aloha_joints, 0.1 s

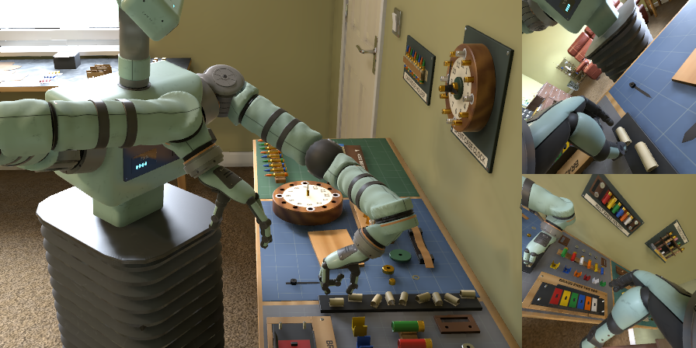R joints 117 76 -90 127 -125 78 -129, 468 -150 276, 1 0 -100, 99 17 1, 81, tips 13 -10 103, 18 89 104, 3 90 105. L joints 68 25 -43 57 137 -127 -56, 517 90 44, 0 0 -100, 77 64 0, 20, tips 13 -15 104, 14 -59 105, 5 -36 62. Torso joints 224. Base. Camera 1002 -752 753, -57 70 -42, 78 63 -1
[1.192, 0.442, -0.756, 0.991, 2.394, -2.221, -0.970, 0.24, 0.013, -0.015, 0.104, 0.014, -0.059, 0.105, 0.005, -0.036, 0.062, 2.051, 1.331, -1.572, 2.224, -2.179, 1.359, -2.257, 1.00, 0.013, -0.010, 0.103, 0.018, 0.089, 0.104, 0.003, 0.090, 0.105, 0.224, 0.000, 0.000, 0.000]

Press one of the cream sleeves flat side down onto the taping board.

[1.193, 0.443, -0.756, 0.992, 2.394, -2.221, -0.969, 0.33, 0.013, -0.012, 0.104, 0.012, -0.066, 0.105, 0.005, -0.036, 0.062, 2.051, 1.331, -1.572, 2.224, -2.179, 1.359, -2.256, 1.00, 0.013, -0.010, 0.103, 0.018, 0.089, 0.104, 0.003, 0.090, 0.105, 0.224, 0.000, 0.000, 0.000]
